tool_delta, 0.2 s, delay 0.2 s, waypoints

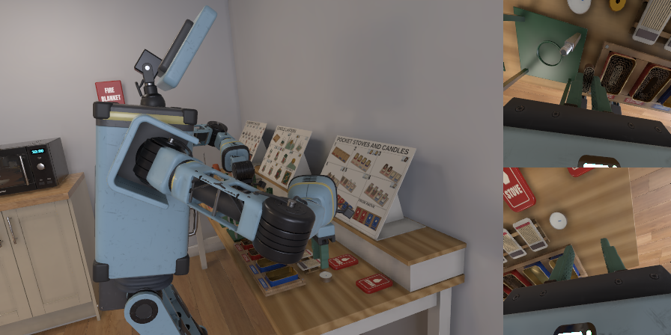R 144 480 836, 0 100 0, 20 0 -98, 45. L -68 500 1212, -1 100 0, 35 1 -94, 15. Base. Camera 1386, -2 23 97, 99 10 0

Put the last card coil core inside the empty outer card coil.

R500500500499500500500 L492640510499500502496 B500499500
